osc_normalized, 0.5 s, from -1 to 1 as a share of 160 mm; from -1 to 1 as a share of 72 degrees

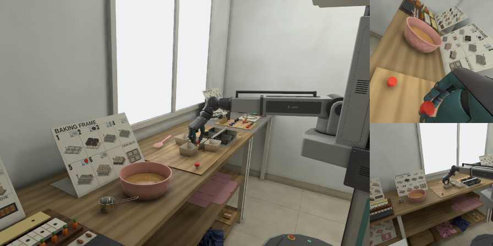R 610 381 124, 0 1 -100, 25 97 1, 18, tips 15 30 122, 24 63 123, 6 63 123, -8 28 66, -17 31 57. Base. Camera -222 1418 570, 64 -72 -25, -74 -67 4

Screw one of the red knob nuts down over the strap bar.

[0.224, -0.671, -0.002, -0.001, -0.004, 0.018, 0.95, 0.000, 0.006, -0.003, 0.000, 0.000, 0.000, 0.000, 0.000, 0.000, 0.001, 0.001, -0.015, 0.000, 0.000, 0.000, 0.000, 0.000, 0.000]
